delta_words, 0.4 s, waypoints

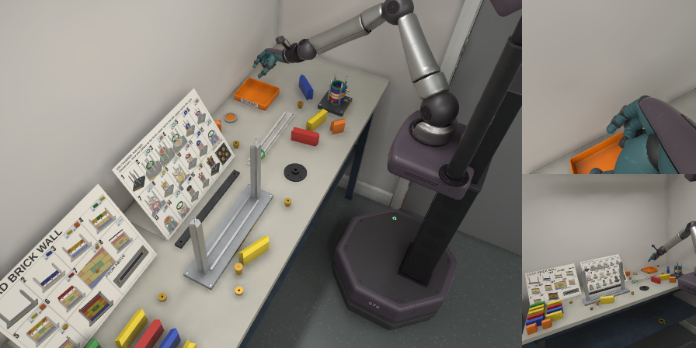R -7 1124 1513, -66 72 -22, -31 0 95, 32, tips 15 14 124, 15 79 126, 6 44 74, -10 40 66, -22 39 60. Base. Camera 1258, 0 76 65, 100 0 0

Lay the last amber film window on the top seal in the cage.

R left 99 down 53 near 134 cw 15 open 1t500500500i500500500m500500500r500500500l500500500 B500500500
